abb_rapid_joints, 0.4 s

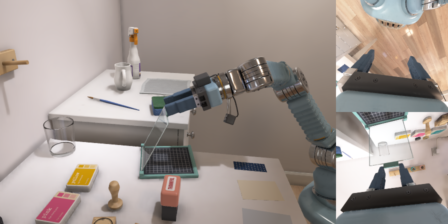R joints 18 24 41 64 -91 59 60, 699 -392 920, 77 -52 -36, 56 83 0, 40. L joints -61 12 -10 71 -12 113 48, 309 32 906, 0 0 -100, 0 100 0, 94. Torso joints 194. Camera 1093 100 1179, -57 -72 -40, -79 61 2
T_ROB_R: MoveAbsJ [18.1,24.5,40.9,64.4,-91.5,58.6,60.4], vmax, fine, tool0;
T_ROB_R: g_MoveTo 40.0;
T_ROB_L: MoveAbsJ [-60.9,11.5,-9.9,70.8,-11.5,113.2,47.9], vmax, fine, tool0;
T_ROB_L: g_MoveTo 94.0;
Set_torso [193.5];

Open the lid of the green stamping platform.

T_ROB_R: MoveAbsJ [14.9,34.8,36.5,48.9,-101.9,48.5,59.6], vmax, fine, tool0;
T_ROB_R: g_MoveTo 35.0;
